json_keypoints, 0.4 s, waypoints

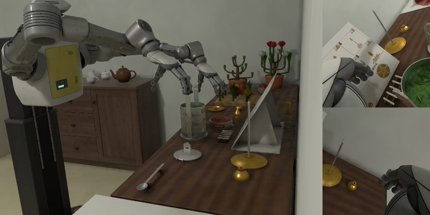R 676 -125 302, 0 0 -100, 97 -24 0, 104, tips 7 -22 127, 25 124 128, 7 124 128, -11 124 124. L 691 321 193, 0 0 -100, -84 55 -1, 104, tips 7 24 126, 25 -127 126, 6 -127 126, -12 -128 122. Base. Camera 1075 -1164 531, -38 89 -25, 92 37 -7
{"right": {"points": [675.3, -125.1, 421.7, 615.7, -110.2, 301.5, 735.6, -140.4, 301.8], "thumb": [7.4, -21.8, 126.6], "index": [25.3, 124.1, 128.1], "middle": [6.6, 124.4, 128.1], "ring": [-11.3, 124.3, 124.2]}, "left": {"points": [691.0, 321.9, 313.1, 639.7, 355.2, 192.7, 743.1, 287.4, 193.5], "thumb": [7.1, 23.9, 126.2], "index": [25.3, -127.2, 125.9], "middle": [6.3, -127.3, 126.2], "ring": [-11.6, -128.1, 122.1]}, "base": [0.0, 0.0, 0.000]}

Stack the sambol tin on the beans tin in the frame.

{"right": {"points": [675.4, -125.1, 421.6, 615.6, -110.2, 301.5, 735.6, -140.4, 301.8], "thumb": [7.4, -21.5, 126.5], "index": [25.5, 124.1, 128.3], "middle": [6.5, 124.4, 128.0]}, "left": {"points": [723.0, 384.3, 228.5, 693.3, 438.9, 108.7, 752.3, 330.2, 108.4], "thumb": [6.9, 24.7, 125.7], "index": [25.5, -127.8, 125.6]}, "base": [0.1, 0.0, 0.000]}
